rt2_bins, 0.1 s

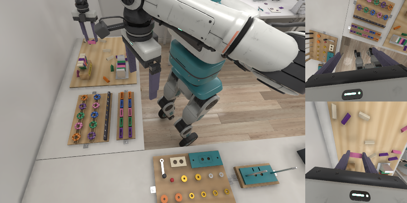R 452 -526 968, 7 10 -99, -83 55 -1, 49. L 423 123 1168, 0 0 -100, 0 -100 0, 128. Base. Camera 569 419 1532, -30 -47 -83, -86 52 2

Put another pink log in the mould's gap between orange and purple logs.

0 123 143 130 116 136 129 164 128 128 128 128 128 128 0 128 128 128
